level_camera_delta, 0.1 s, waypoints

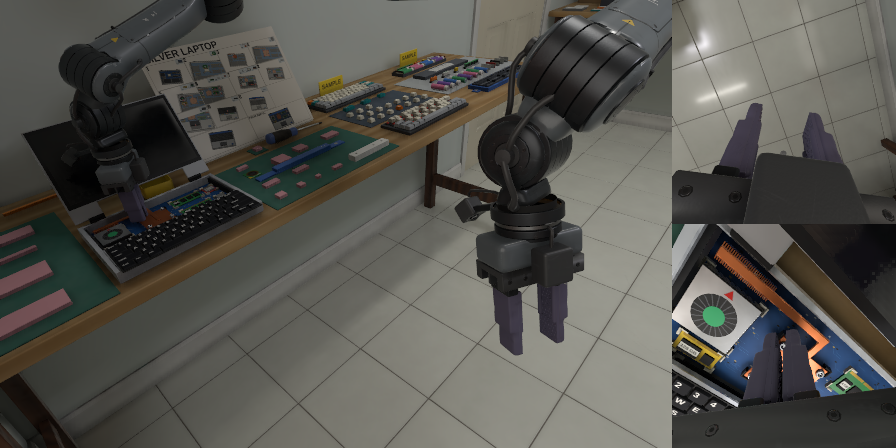R -442 422 727, -1 100 0, -12 0 99, 7. L 188 378 323, 8 95 -30, -96 0 -27, 41. Base. Camera 446, -5 55 83, 100 8 0

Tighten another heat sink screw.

R502500499500599500493 L501499500500501500500 B500500500
